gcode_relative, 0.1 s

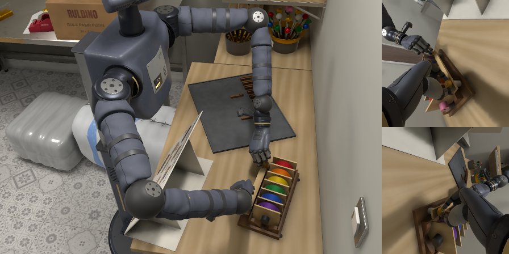R 476 -180 82, 38 24 -89, -54 84 -1, 1, tips 13 35 123, 16 58 123, 6 44 69, -10 41 61, -21 40 56. L 498 22 78, 42 -12 -90, 27 96 0, 9, tips 16 -30 124, 15 -64 125, 6 -43 73, -10 -40 65, -21 -39 59. Base. Camera 569 -931 1170, -25 67 -69, 95 31 -4

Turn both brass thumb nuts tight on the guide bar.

T1 G91 G1 X-0.3 Y0.3 Z-0.1 A0.1 B-0.3 C-7.0 S0.0
T1 M100 (middle) 0.0 0.1 -1.3
T1 M100 (ring) 0.0 -0.3 -1.4
T2 G91 G1 X0.0 Y0.0 Z0.0 A0.0 B0.0 C-5.1 S0.0
T2 M100 (thumb) -0.3 -2.1 -1.3
T2 M100 (index) -0.8 1.4 -0.5
T2 M100 (ring) 0.0 0.0 -1.2
T2 M100 (little) 0.9 0.0 -1.3
